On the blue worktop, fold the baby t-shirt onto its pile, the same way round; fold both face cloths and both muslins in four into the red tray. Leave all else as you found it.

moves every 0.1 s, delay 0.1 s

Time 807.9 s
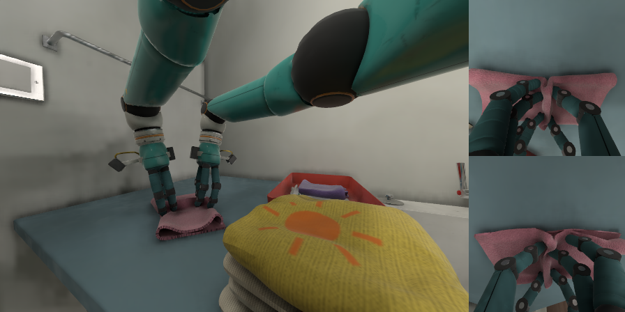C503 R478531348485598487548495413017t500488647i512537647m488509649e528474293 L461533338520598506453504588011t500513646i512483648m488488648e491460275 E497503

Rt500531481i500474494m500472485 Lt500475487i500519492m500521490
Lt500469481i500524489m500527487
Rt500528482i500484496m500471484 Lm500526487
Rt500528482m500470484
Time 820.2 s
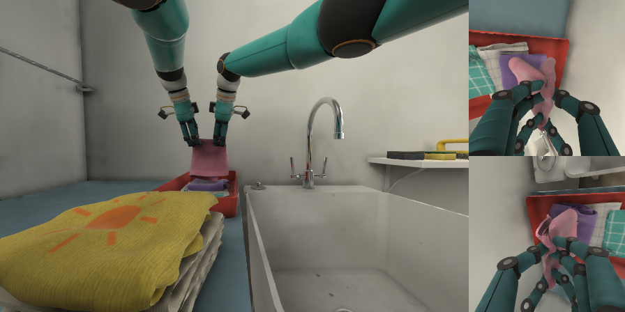C503 R487492388482583552495552415001t500494645i512516643m488509649e537458295 L468493388519583553495447585003t500509645i512489645m488491647e473451285 E497503

hold
hold
hold
R500502504 L500503504
R500506508501501500500 L499507508501500500500
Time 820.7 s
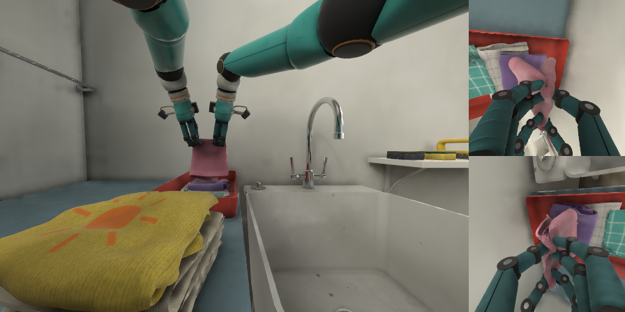C503 R487492388482583552495552415001t500494645i512516643m488509649e537458295 L468493388519583553495447585003t500509645i512489645m488491647e473451285 E497503

R499511508502501500500 L498512509
R500514507 L499514507502500500500e497505502
R501515501 L500514501
R500514494 L500513494
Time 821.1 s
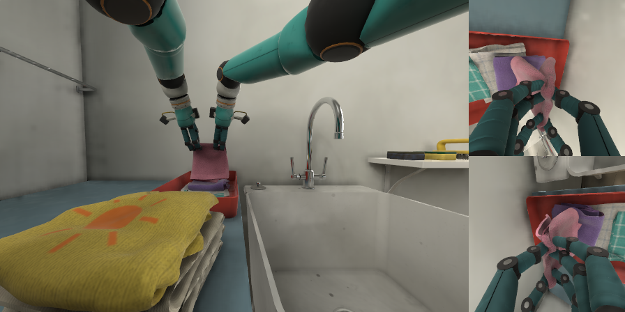C503 R487497391482582554494554416001t500494645i512516643m488509649e532460293 L468498391519582554495446584003t500509645i512489645m488491647e471454286 E497503

R501512488 L501511488499500500500
R501506483499500501500e534499507 L500504484
R501503479 L500502480499500500500
R501503477498500500500 L501502479
